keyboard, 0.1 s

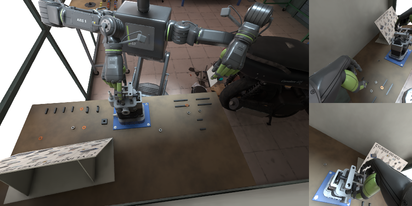R -115 461 374, 6 100 -3, -7 -2 -100, 50, tips 14 2 125, 15 91 126, 6 45 63, -10 43 55, -22 41 51. L 254 406 421, -24 97 7, 32 2 95, 17, tips 15 -24 125, 15 -69 125, 6 -43 75, -10 -40 66, -21 -39 60. Base. Camera 1498, 3 83 55, 100 -3 0

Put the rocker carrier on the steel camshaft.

R> f2 x15
